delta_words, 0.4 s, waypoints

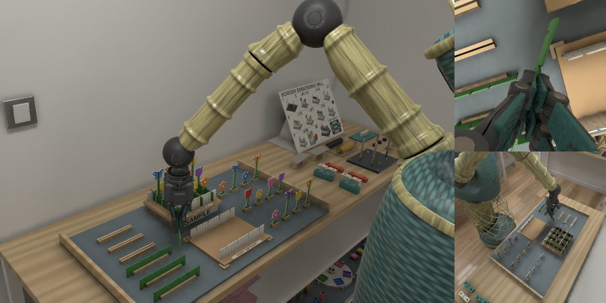R -107 719 1030, 0 100 0, 98 0 18, 2. Base. Camera 833, 2 42 91, 100 -5 0

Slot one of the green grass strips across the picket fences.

R right 60 away 11 ccw 25 close 2 B500500500
